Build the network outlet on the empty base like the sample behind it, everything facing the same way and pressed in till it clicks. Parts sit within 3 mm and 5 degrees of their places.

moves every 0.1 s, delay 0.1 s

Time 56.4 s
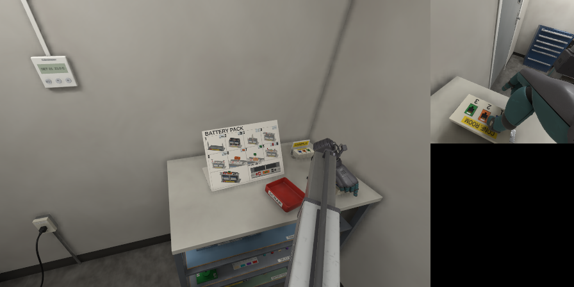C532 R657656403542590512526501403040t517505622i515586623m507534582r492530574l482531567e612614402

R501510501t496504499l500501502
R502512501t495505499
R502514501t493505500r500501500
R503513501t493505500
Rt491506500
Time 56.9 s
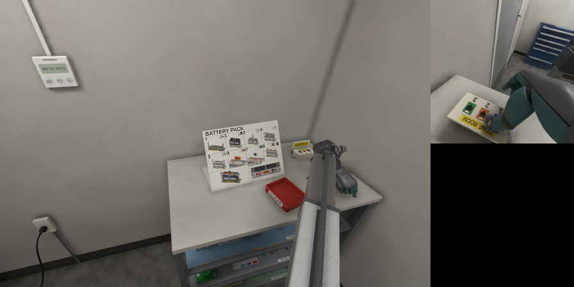C532 R656657403542589514526503403041t521506621i515587623m506536586r491531578l482532569e612615401

Rt489506500
Rt488507500
Rt487507500
Rt488508500
R503511501t487508500
R503505501t487509500
R503497501t486509500
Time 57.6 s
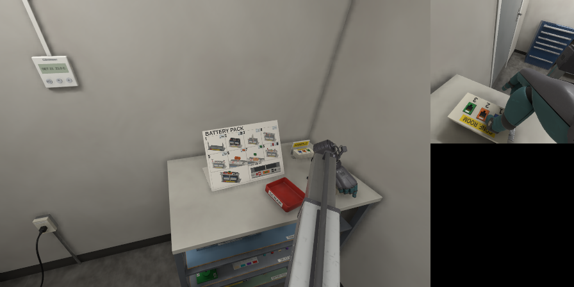C532 R657657403542589515526504404041t520506621i515587623m506536586r491531578l482532570e612615401

R502481502t486510499
R500466503t490508499
R498458505t502499500
R498458506t508495501l500500501
R499468505t509494501
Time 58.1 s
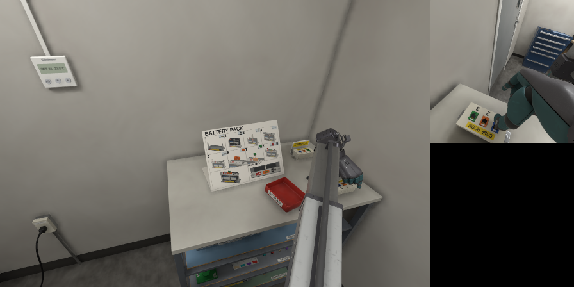C532 R656641404542590512525501403033t507514621i515587623m506536586r491531578l482532570e612604402

R499481504
R499491502
Rt501499500
hold
Rt500499500
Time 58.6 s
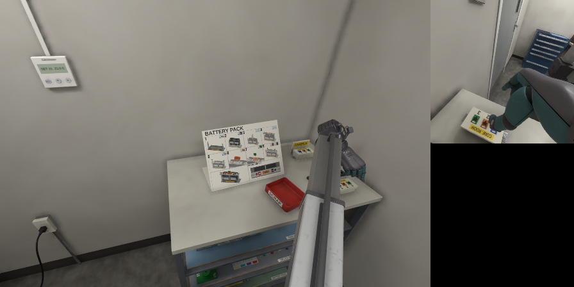C532 R656634405542590511525500403038t515509622i515587623m506536586r491532578l481532570e612595404

hold
hold
hold
hold
hold
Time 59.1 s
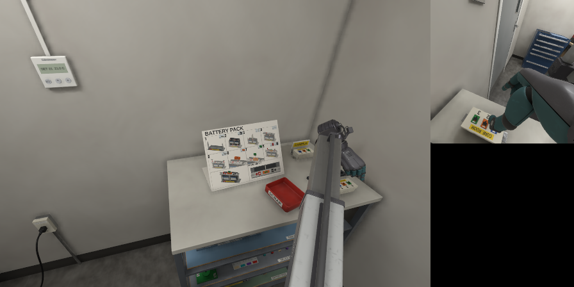C532 R656634405542590511525500403039t515508622i515587623m506536586r491532578l481532570e612595404

done
